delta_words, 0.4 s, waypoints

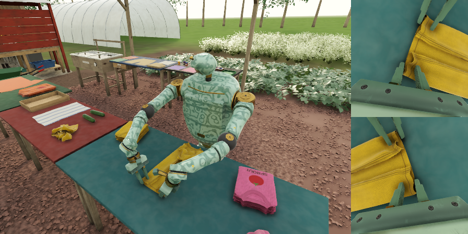R -184 768 712, 34 90 -25, -69 6 -73, 28. L -76 768 629, -37 90 25, 47 -5 88, 28. Base. Camera 786, -1 48 88, 100 2 0

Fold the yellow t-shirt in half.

R right 3 down 3 away 4 tipleft 1 close 11 L right 3 down 4 away 5 tipaway 0 close 11 B500500500
